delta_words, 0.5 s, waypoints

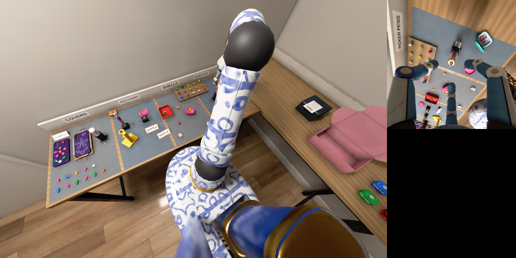R 155 499 609, -8 99 13, 26 14 -96, 59, tips 0 -38 147, 33 18 147, -33 19 147. Base. Camera 1511, 0 87 50, 100 0 0

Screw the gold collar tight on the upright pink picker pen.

R right 18 up 49 near 23 tipaway 30 ccw 18 tipleft 11t500500500i500500500m500500500 B500500500
